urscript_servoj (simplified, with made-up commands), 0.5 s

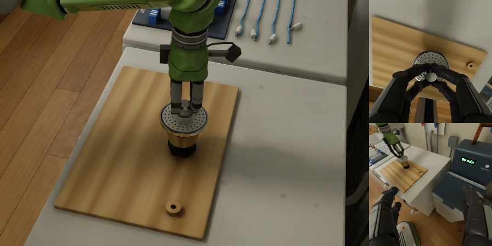R joints 4 6 49 80 94 -129 101, 590 -51 267, 36 70 -61, 85 -52 -10, 126, tips 18 -74 147, 18 74 147, -18 74 147, -18 -74 147. L joints 26 34 59 6 43 -123 141, 593 444 132, 0 0 -100, 56 -83 0, 0, tips 19 7 145, 18 -7 145, -18 -6 145, -18 7 145. Torso joints 730. Base. Camera 944 -181 807, -34 61 -71, 85 53 5
right: servoj([0.0733, 0.1112, 0.8520, 1.3959, 1.6489, -2.2472, 1.7689])
right: rq_move(0)
right: set_thumb([0.018, -0.074, 0.147])
right: set_index([0.018, 0.074, 0.147])
right: set_middle([-0.018, 0.074, 0.147])
right: set_ring([-0.018, -0.074, 0.147])
left: servoj([0.4488, 0.5898, 1.0348, 0.1096, 0.7490, -2.1550, 2.4617])
left: rq_move(255)
left: set_thumb([0.019, 0.007, 0.145])
left: set_index([0.018, -0.007, 0.145])
left: set_middle([-0.018, -0.006, 0.145])
left: set_ring([-0.018, 0.007, 0.145])
set_torso([0.730])
set_base([0.000, 0.000, 0.0000])

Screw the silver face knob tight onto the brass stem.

left: servoj([0.4485, 0.5742, 0.9330, 0.2977, 0.8185, -2.2676, 1.3398])
left: rq_move(254)
left: set_thumb([0.018, 0.005, 0.145])
left: set_index([0.018, -0.003, 0.144])
left: set_middle([-0.018, -0.004, 0.144])
left: set_ring([-0.018, 0.004, 0.144])
